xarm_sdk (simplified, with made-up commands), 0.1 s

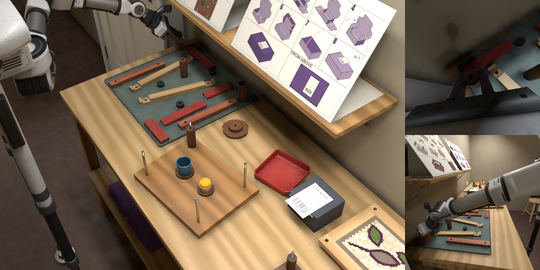R 871 225 886, 65 -27 -71, -39 -92 -1, 28. Base. Camera 49 -1279 2018, 37 61 -70, 83 -55 -4
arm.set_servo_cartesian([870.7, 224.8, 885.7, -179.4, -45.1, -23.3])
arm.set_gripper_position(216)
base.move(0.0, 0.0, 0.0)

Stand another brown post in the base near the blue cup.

arm.set_servo_cartesian([871.2, 225.1, 896.4, -179.5, -45.1, -23.3])
arm.set_gripper_position(172)
base.move(-0.2, 0.0, 0.0)
